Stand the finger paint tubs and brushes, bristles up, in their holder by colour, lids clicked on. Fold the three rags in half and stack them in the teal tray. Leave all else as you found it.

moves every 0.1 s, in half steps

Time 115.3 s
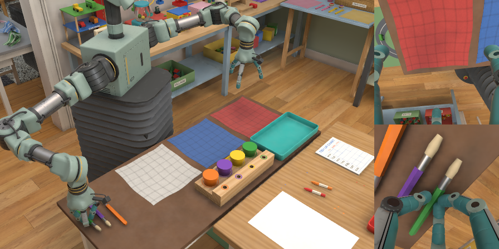C536 R411749456500600500434500425007t500483646i508506643m497506644e353682493 L563702620500600500460500408142t500582647i571459647m429459647e539651686

R503482503
R502482504
R502482501
R502482501
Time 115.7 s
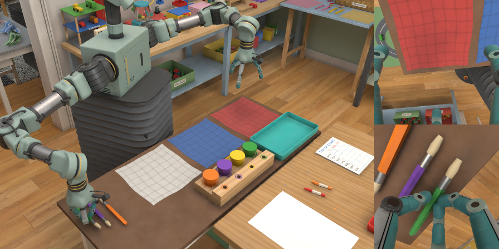C536 R411747456500600500434500425007t500483646i508506643m497506644e352681493 L563702620500600500460500408142t500582647i571459647m429459647e539651686

R502484501
R502488501
hold
hold
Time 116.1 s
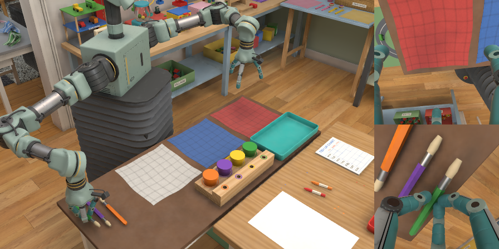C536 R411744456500600500434500425007t500483646i508506643m497506644e352681493 L563702620500600500460500408142t500582647i571459647m429459647e539651686

hold
R504478501
R504456501e501496498
R511428502e504492495
R519412503
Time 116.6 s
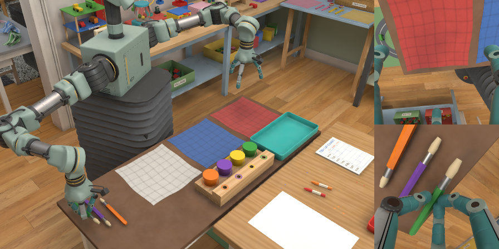C536 R411739456500600500434500425007t500483646i508506643m497506644e352680493 L563702620500600500460500408142t500582647i571459647m429459647e539651686

R533404502
R546406503497498500500
R554426499491494495500
R556446496482490490500
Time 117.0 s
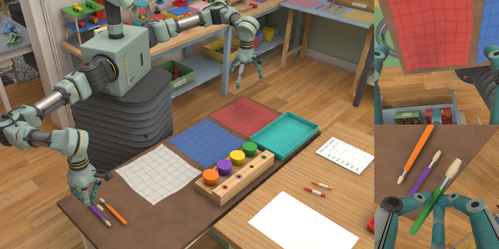C536 R417723456501600498435499424007t500483646i508506643m497506644e357675490 L563702620500600500460500408142t500582647i571459647m429459647e539651686

R555468492475486486500
R556476490470484482500e502518501
R559482490469484481500
R562482490472484478500
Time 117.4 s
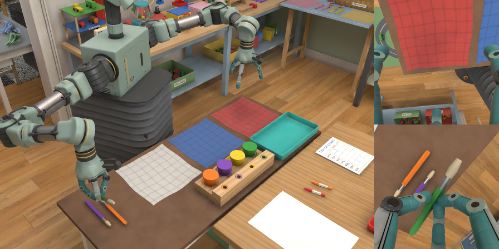C536 R427718454511598483441493420007t500483646i508506643m497506644e358676489 L563702620500600500460500408142t500582647i571459647m429459647e539651686

R565484493473484476500
R568482495473484474500
R572482496474484472500
R576480498475484471500
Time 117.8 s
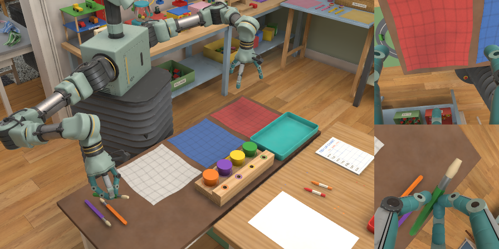C536 R438715452527591469447487416007t500483646i508506643m497506644e358678489 L563702620500600500460500408142t500582647i571459647m429459647e539651686

R578480499478484470500e506522500
R582482503481484467500
R585482505484484467500
R588482508488484465500
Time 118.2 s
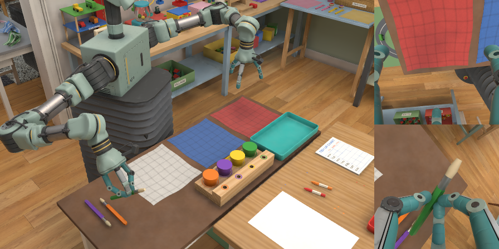C536 R452712452546580462453486413007t500483646i508506643m497506644e360681488 L563702620500600500460500408142t500582647i571459647m429459647e539651686

R591482511491484465500
R592484514492482464500
R593486518495482464500e514514493
R594488521497480463500
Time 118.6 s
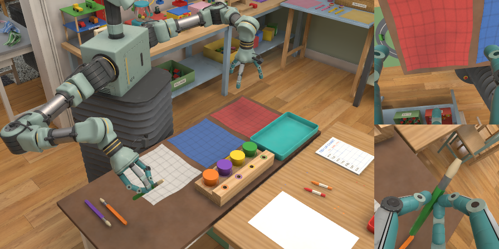C536 R468709454565567464459490409007t500483646i508506643m497506644e363681486 L563702620500600500460500408142t500582647i571459647m429459647e539651686

R595488525502480464500
R597490526503478466500e530476481
R597490532505476467500e535462478
R597492534506476468500e542458476
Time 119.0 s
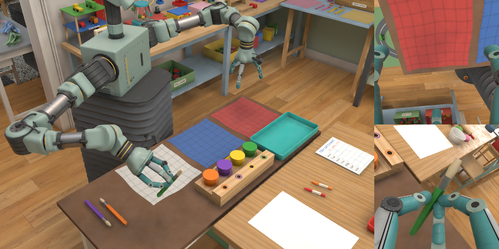C536 R483706457579554472468498405007t500483646i508506643m497506644e369678483 L563702620500600500460500408142t500582647i571459647m429459647e539651686

R598492540508474470500
R598494543508474470500
R600496547509472471500
R600496550510470474500
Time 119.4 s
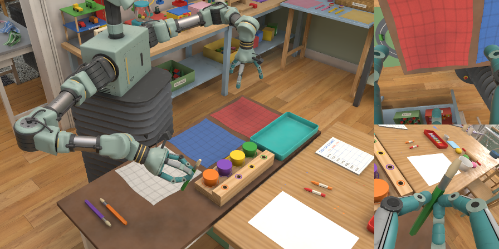C536 R502704465592537489485508401007t500483646i508506643m497506644e380670478 L563702620500600500460500408142t500582647i571459647m429459647e539651686

R599496554511468475500
R598500558510468477500e589498480 Le501496493
R598500561510468477500e594508484
R598504564508468478500
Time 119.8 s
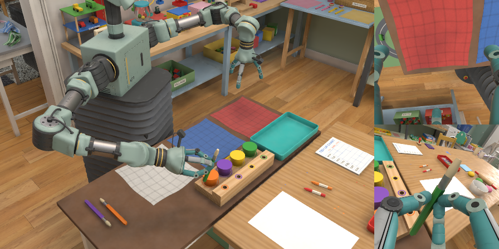C536 R516703473596526507503514401007t500483646i508506643m497506644e395668474 L563702620500600500460500408142t500582647i571459647m429459647e539651686

R598500564507466480500
R598500567506466481500
R597502568504464483500
R593504570503464484500
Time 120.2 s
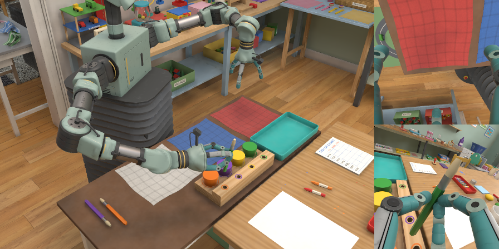C536 R535703486595512530528517405007t500483646i508506643m497506644e415669473 L563702620500600500460500408142t500582647i571459647m429459647e539651686

R593502570502466486500
R591502572501466487500
R592502575498468487500
R590506576496468489500
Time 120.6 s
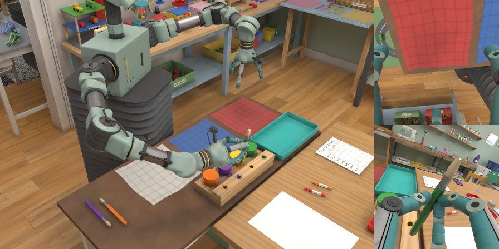C536 R550703498587504549548514413007t500483646i508506643m497506644e436671477 L563702620500600500460500408142t500582647i571459647m429459647e539651686

R589506578494468489500
R586506578492470488500
R580510575491474489500
R573516569489478491500
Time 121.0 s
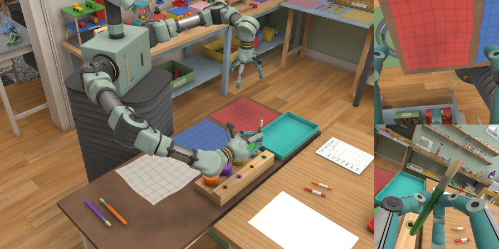C536 R564704512577501564564507423007t500483646i508506643m497506644e456675487 L563702620500600500460500408142t500582647i571459647m429459647e539651686

R556528554492486493500
R541536541495492496500
R526538525
R515530516
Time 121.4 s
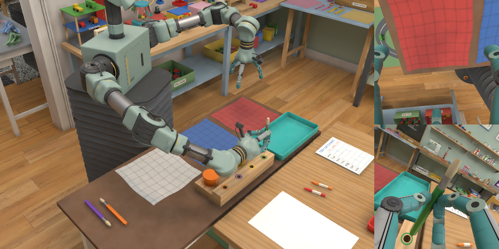C536 R572709520572501569569502428007t500483646i508506643m497506644e467681495 L563702620500600500460500408142t500582647i571459647m429459647e539651686

R509520508
hold
hold
hold
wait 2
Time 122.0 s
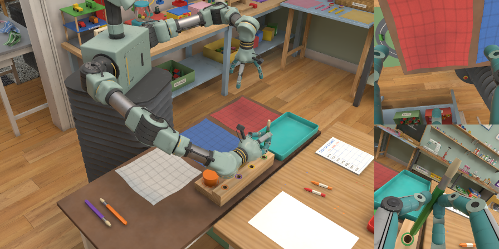C536 R573712521572501569569502428007t500483646i508506643m497506644e469683497 L563702620500600500460500408142t500582647i571459647m429459647e539651686

R500502503
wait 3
R502506501
R502512501
R500516503
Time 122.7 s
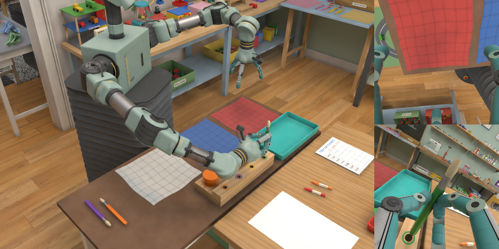C536 R573713521572501569569502428007t500483646i508506643m497506644e469684497 L563702620500600500460500408142t500582647i571459647m429459647e539651686

R500518503
R502516504
R503516503
hold
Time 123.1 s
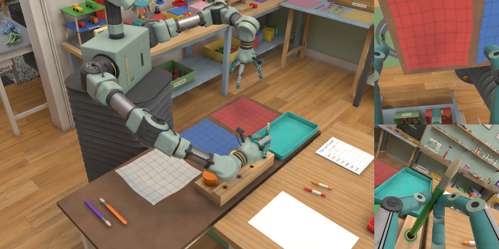C536 R573716521572501569569502428007t500483646i508506643m497506644e469686498 L563702620500600500460500408142t500582647i571459647m429459647e539651686

R502506501
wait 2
R500502503
R500506503
R500508503
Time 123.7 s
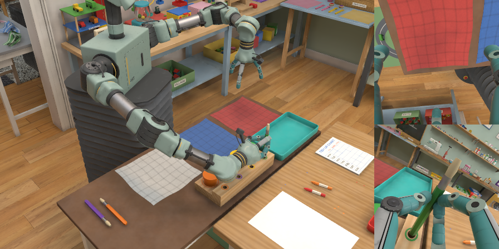C536 R573717521572501569569502428007t500483646i508506643m497506644e469687498 L563702620500600500460500408142t500582647i571459647m429459647e539651686

R500508503
R503508503
R503508503
R502508501
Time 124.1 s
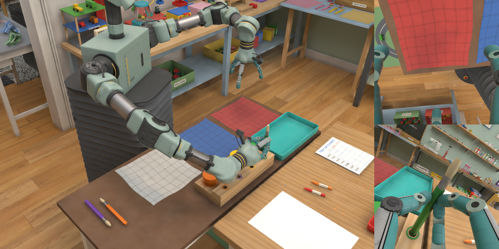C536 R573718521572501569569502428007t500483646i508506643m497506644e470688499 L563702620500600500460500408142t500582647i571459647m429459647e539651686

R500508503
R500508503
R502508501
R502506501
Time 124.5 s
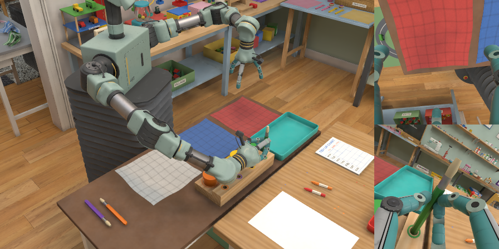C536 R573719521572501569569502428007t500483646i508506643m497506644e470689499 L563702620500600500460500408142t500582647i571459647m429459647e539651686

hold
hold
hold
R502504501
R502510501
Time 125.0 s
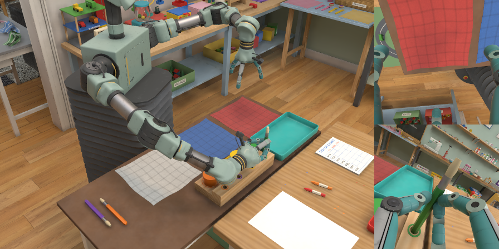C536 R573720521572501569569502428007t500483646i508506643m497506644e470689499 L563702620500600500460500408142t500582647i571459647m429459647e539651686

R500514503
R502514504
R500514503
R502514501
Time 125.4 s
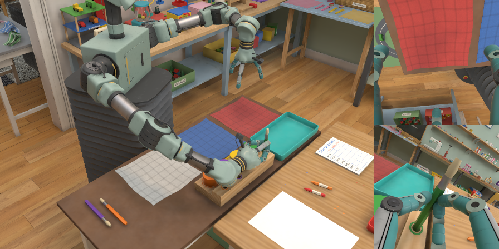C536 R573722521572501569569502428007t500483646i508506643m497506644e471691500 L563702620500600500460500408142t500582647i571459647m429459647e539651686

R502516501
R502514501
hold
hold
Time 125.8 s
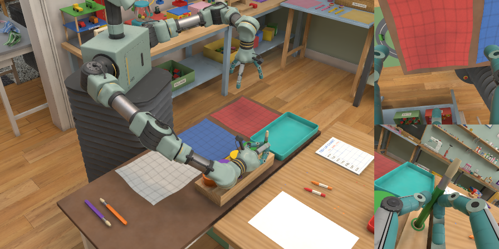C536 R573724521572501569569502428007t500483646i508506643m497506644e471693502 L563702620500600500460500408142t500582647i571459647m429459647e539651686

hold
R500500503502498501500t500517491i487491491m515488488
Rt500512494i493494495m508492493
Rt500501498i504501501m494500500
Rt500494500i512505503m484506502
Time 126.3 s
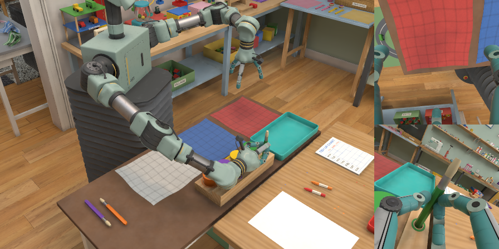C536 R573724521572501570570503428008t500482646i509507643m496507644e472693502 L563702620500600500460500408142t500582647i571459647m429459647e539651686

Rt500493500i513506503m482507502
Rt500493501i511505503m484506503
Rt500497500i505503501m493502501
hold
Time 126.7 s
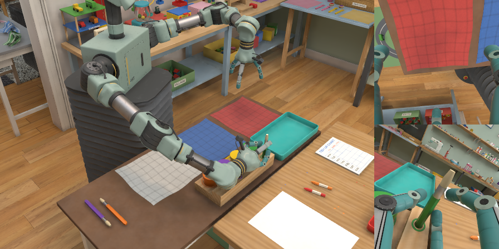C536 R573724521572501570570503428034t500475646i521512647m478513647e472693502 L563702620500600500460500408142t500582647i571459647m429459647e539651686

Rm501499500
hold
hold
hold
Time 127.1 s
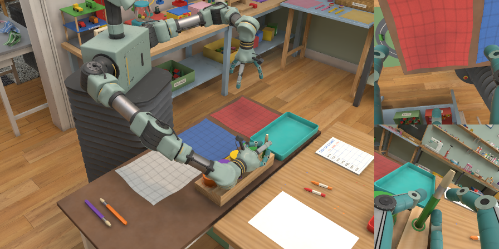C536 R573724521572501570570503428033t500475646i522513646m479512647e472693502 L563702620500600500460500408142t500582647i571459647m429459647e539651686

R488496489t500491500i508504500m492505500
R474488475t500483500i515509500m484509500
R459466462t500476500i521512500m478513500
R458448460502502501500t500474500i523514500m476514500
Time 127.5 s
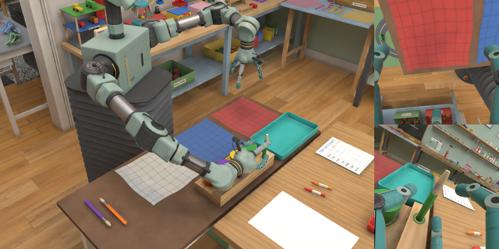C536 R569723518572501569569503428064t500459646i534520647m466520647e468691498 L563702620500600500460500408142t500582647i571459647m429459647e539651686

R462448470510504506500t500474500i524514500m476514500
R472462484519506514500t500475500i524514499m476514499
R478478494527506521500t500478500i522513499m478513499
R484484500530508523500t500487500
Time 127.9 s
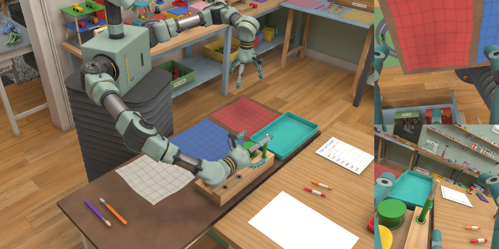C536 R563715513574499567566517427139t500423647i567539647m432539647e460684490 L563702620500600500460500408142t500582647i571459647m429459647e539651686

R486490501531508525500t500493501
R486492501531510525500t500495499
R486492501532510528500t500498499
R486492501532510528500
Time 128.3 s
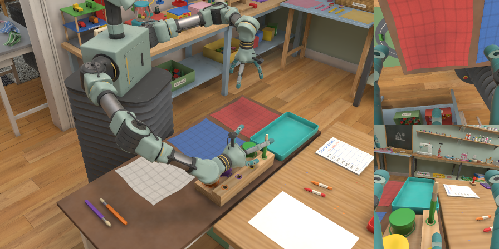C536 R561713513578499562557540428142t500418646i571541646m429541646e455681486 L563702620500600500460500408142t500582647i571459647m429459647e539651686

R486490504530510526500
R486492504530510526500
R485492502530510526500e472476484
R485492502530510526500
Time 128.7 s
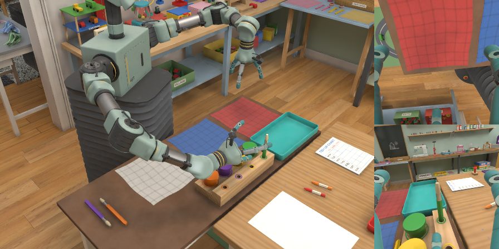C536 R558712513582500557545561435142t500419646i571541646m429541646e450678483 L563702620500600500460500408142t500582647i571459647m429459647e539651686

R486492504530510526500
R486494504530510526500
R486494504529510528500
R486492504529512528500
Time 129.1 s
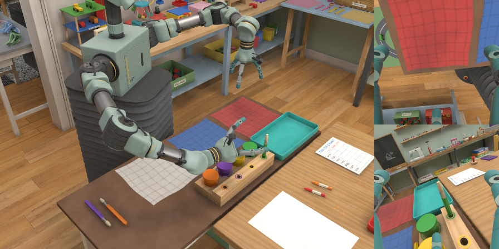C536 R555711513585504552530578445142t500419646i571541646m429541646e446674481 L563702620500600500460500408142t500582647i571459647m429459647e539651686

R488492505529512528500
R488492505529512528500
R486494504529512528500
R485494505529512528500
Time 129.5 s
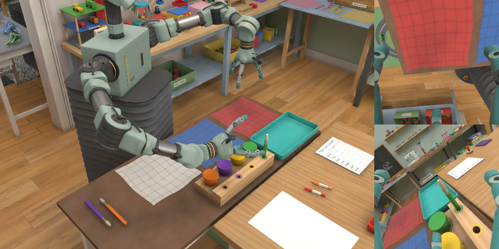C536 R553709514587509548515589456142t500419646i571541646m429541646e441671479 L563702620500600500460500408142t500582647i571459647m429459647e539651686

R485496505529512528500
R488494508529512528500
R488494508528512529500
R486494509528512529500
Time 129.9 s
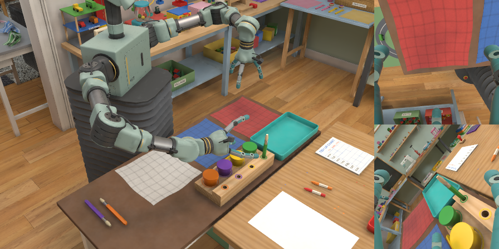C536 R550709514589515543497596472142t500419646i571541646m429541646e438668478 L563702620500600500460500408142t500582647i571459647m429459647e539651686

R486494509526514528500
R486496509526514528500
R488494508526516528500
R487496512526514528500
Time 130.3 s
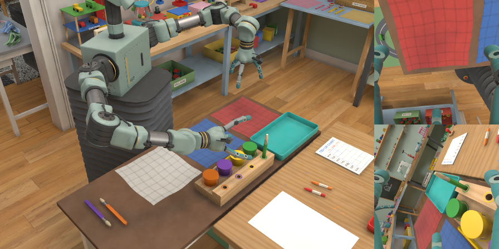C536 R548708515589525538477597491142t500419646i571541646m429541646e434666477 L563702620500600500460500408142t500582647i571459647m429459647e539651686

R488498516525512527500e465542491 Le504498493
R488498514521512524500e467558492 Le502500491
R489498512519514524500e468558494
R488496511520516526500e479538497
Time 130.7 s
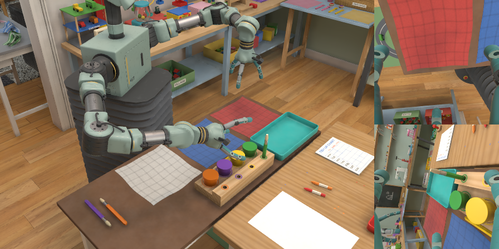C536 R546707516588532536464593504142t500419646i571541646m429541646e429674475 L563702620500600500460500408142t500582647i571459647m429459647e539651686

R487496515522518527500e484512497
R487498515523518528500e493504499
R487498515522518530500e496496499
R488498514522518530500e500492500
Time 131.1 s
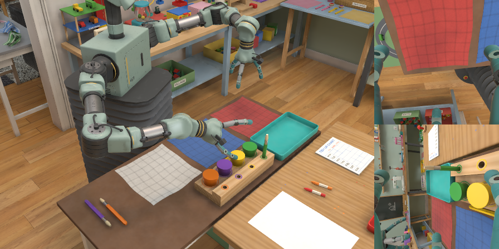C536 R543707518585543531449583522142t500419646i571541646m429541646e429676475 L563702620500600500460500408142t500582647i571459647m429459647e539651686

R490500515522520530500e503486500
R490500515521520531500
R488500516521522531500
R488500516518522531500
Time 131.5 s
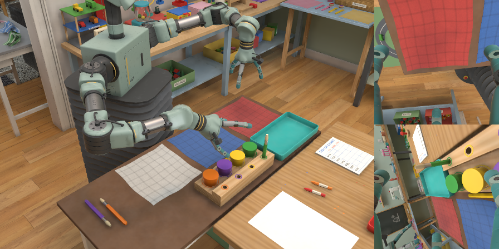C536 R540707520580554527439569539142t500419646i571541646m429541646e430673476 L563702620500600500460500408142t500582647i571459647m429459647e539651686

R490500518519522530500
R490502518516522530500
R491502516516524530500
R490502518515524532500
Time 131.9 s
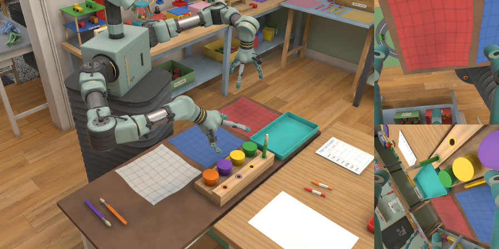C536 R538708522573565523435553554142t500419646i571541646m429541646e434670477 L563702620500600500460500408142t500582647i571459647m429459647e539651686

R490504518515524532500
R491504519513524530500
R493506518512526532500
R493504518511528530500
